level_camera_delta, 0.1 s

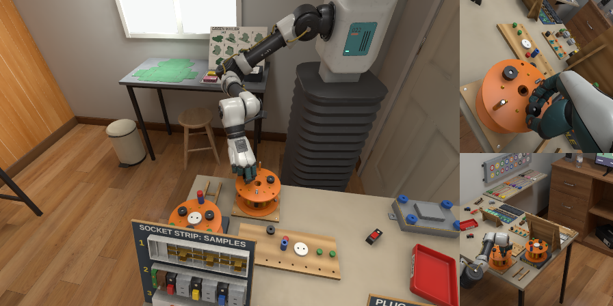R 35 574 551, 0 100 1, 29 1 -96, 19, tips 16 31 123, 24 65 125, 6 65 125, -9 40 57, -21 40 52. Base. Camera 685, -2 65 76, 100 4 0

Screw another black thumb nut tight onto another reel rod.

R499500500499541500485t501513496i498491497m500491497r499501499l500500500 B500500500
